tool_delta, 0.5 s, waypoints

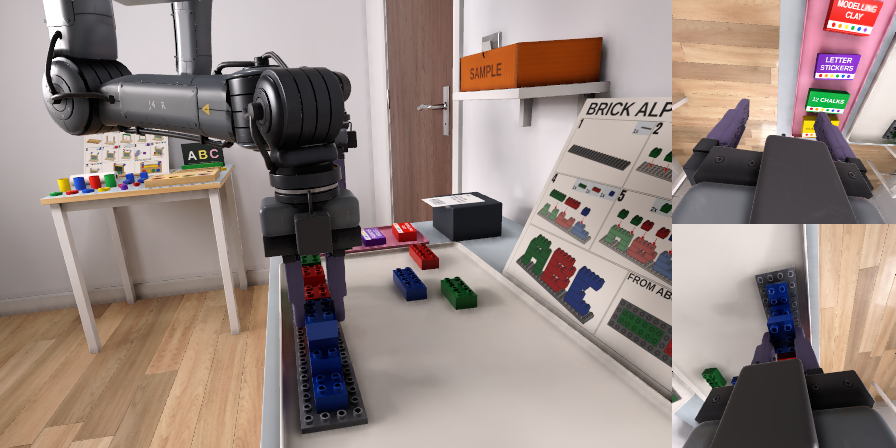R -34 212 407, 0 100 0, -99 0 -14, 30. L -6 182 961, 0 100 0, 0 0 -100, 94. Base. Camera 1062, -2 28 96, 100 7 0

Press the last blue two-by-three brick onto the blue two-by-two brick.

R500499505500500500486 L500500500 B500500500
